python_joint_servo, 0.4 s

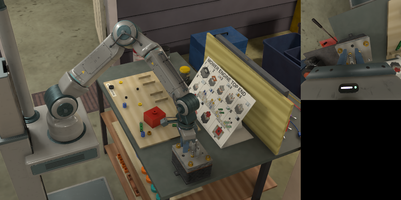R joints -5 47 -55 103 46 55 120, 483 -282 875, 0 -1 -100, 18 98 -1, 24. Torso joints 480. Base. Camera -26 -1170 1926, 29 73 -62, 93 -38 0
arm.servo_j([-0.087, 0.813, -0.958, 1.806, 0.804, 0.962, 2.101])
arm.gripper.move(0.024)
torso.move(0.480)
base.move(0.000, 0.000, 0.000)

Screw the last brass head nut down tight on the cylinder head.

arm.servo_j([-0.153, 0.653, -0.823, 1.961, 0.649, 0.816, 1.560])
arm.gripper.move(0.034)
